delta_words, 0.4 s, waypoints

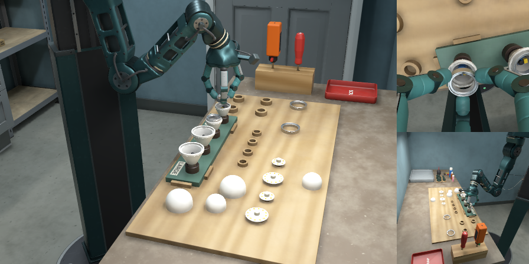R 54 533 1218, 0 100 -1, -86 -1 -51, 33, tips 0 -25 152, 22 13 152, -21 12 152. Base. Camera 642, -1 47 88, 100 3 0

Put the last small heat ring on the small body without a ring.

R down 13 tipaway 0 close 15t500506498i493496497m508496497 B500500500
